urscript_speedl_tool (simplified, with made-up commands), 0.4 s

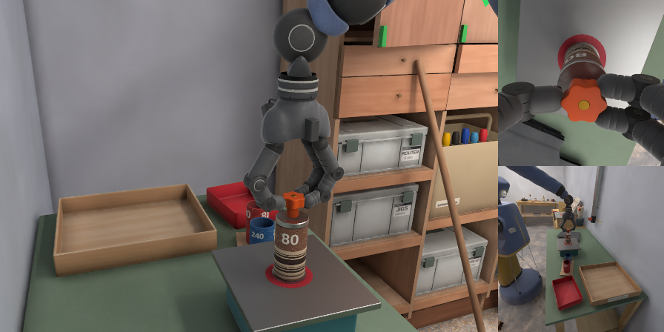R 75 300 651, 1 100 0, 88 0 47, 26, tips 0 -26 159, 15 22 159, -15 22 158. Camera 1338, 1 34 94, 100 -2 0

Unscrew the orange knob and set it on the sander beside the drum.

speedl(in_tool([0.000, 0.000, -0.002, -0.01, 0.01, -1.94]), a=5)
rq_move(238)
set_thumb([0.000, 0.000, 0.000])
set_index([0.000, 0.000, 0.000])
set_middle([0.000, 0.000, 0.000])
